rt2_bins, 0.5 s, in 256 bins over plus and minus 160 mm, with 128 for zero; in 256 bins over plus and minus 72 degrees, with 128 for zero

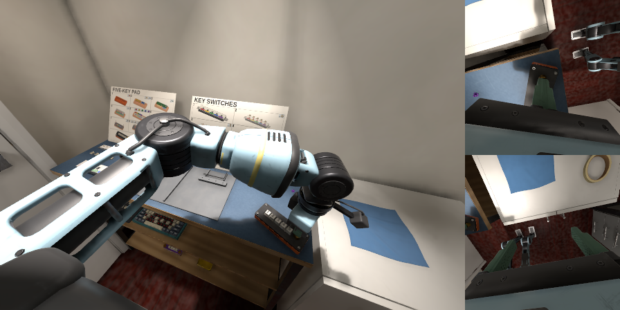R 415 -378 201, 0 0 -100, 0 -100 0, 110. L 456 -76 51, 0 0 -100, -88 47 0, 0. Base. Camera 195 27 470, 76 25 -60, 32 -95 0

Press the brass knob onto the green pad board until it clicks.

0 128 128 128 128 128 128 0 156 180 128 128 128 128 255 128 128 128
